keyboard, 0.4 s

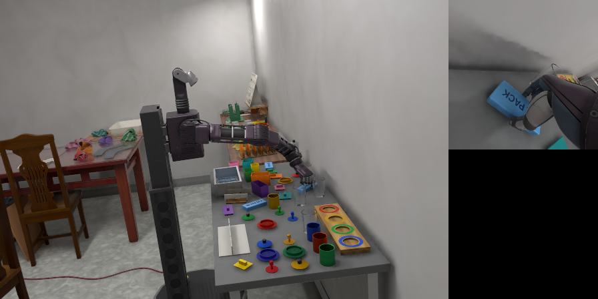R 336 731 1883, 0 100 0, 66 0 -75, 26, tips 13 12 104, 13 64 105, 5 37 58, -8 34 52, -17 33 47. Base. Camera 752, -3 25 97, 99 11 0

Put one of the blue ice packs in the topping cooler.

> a16 r59 w11 q6 x15 middle 0 0 -3 ring 0 0 -2 little -1 0 -3
